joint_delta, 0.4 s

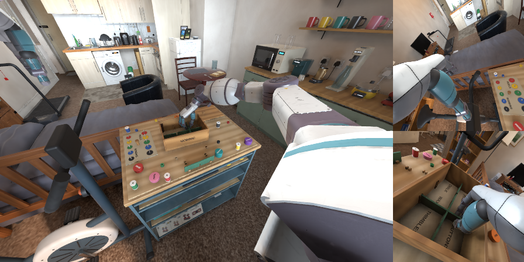R joints 101 67 -94 67 132 -63 -82, 722 -550 51, -1 4 -100, 40 92 3, 7, tips 21 43 153, 29 71 154, 6 70 155. L joints 109 11 -47 83 41 -109 47, 831 -41 491, 0 0 -100, -100 0 0, 119, tips 22 14 152, 30 -130 154, 6 -130 154. Torso joints 470. Camera 179 -62 621, 52 -56 -64, -73 -68 0

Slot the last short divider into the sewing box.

R500500500500500500500506t500498500i501503500m500505500
